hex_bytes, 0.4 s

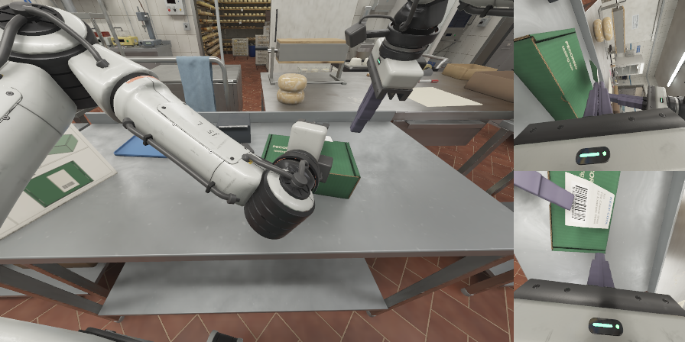R 252 200 398, 6 96 27, 20 -28 94, 0. L 135 206 346, 43 21 88, 10 -98 18, 0. Base. Head 13 41. Camera 1171, 0 66 75, 100 0 0

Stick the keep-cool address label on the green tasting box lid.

800800800800800800FFF7B17FE8117F97E3808FFF800800800800800
